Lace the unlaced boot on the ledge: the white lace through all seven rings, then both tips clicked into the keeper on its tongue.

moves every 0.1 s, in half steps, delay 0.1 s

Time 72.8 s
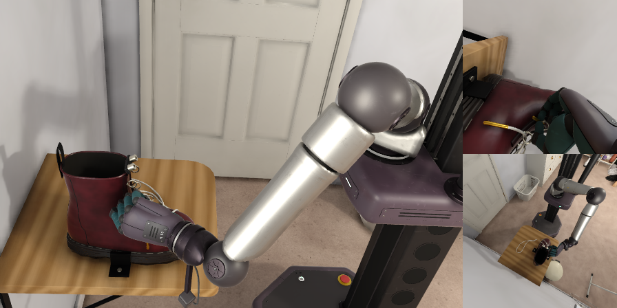C537 R470654408464523590409472471000t518536606i519552607m506543568r490541560l479540554e560573390

R504510498504496476500
R506508496504496476500
R506508496504496476500
R504510498504496476500
R504510498503496478500
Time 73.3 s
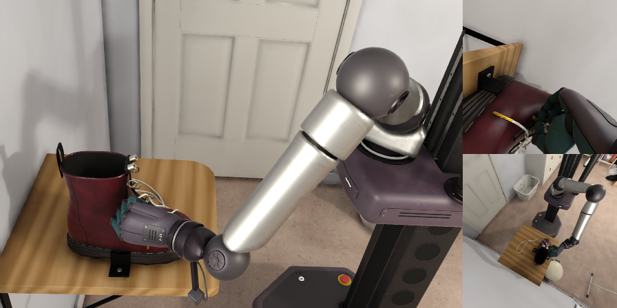C537 R470656407466526590406489468000t518536606i519552607m506543568r490541560l479540554e559569393

R504510498503496478500
R506508498505496478500
R504508498504496476500
R504506498503496480500
hold
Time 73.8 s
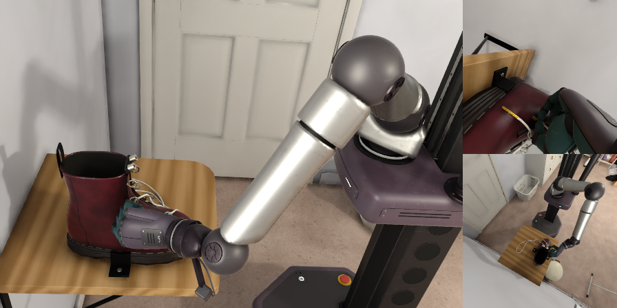C537 R471658406468529590406505465000t518536606i519552607m506543568r490541560l479540554e557567396

hold
R502500502
hold
hold
Rt500501500i500499500
Rt501500500i500499500
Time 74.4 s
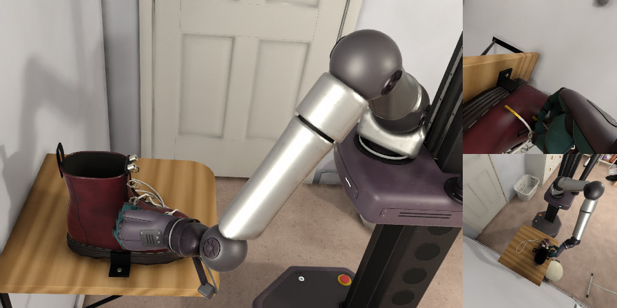C537 R471659406468530590407510464000t518536606i519552607m506543568r490541560l479540554e557566397

Rt500498500i500502500
Rt500496500i500504500
Rt500493501i499510499m500500502r500500501l500500501
Rt500496500i499508500r500499503l500499502
Rt499500500m500501503r500499504l500498503
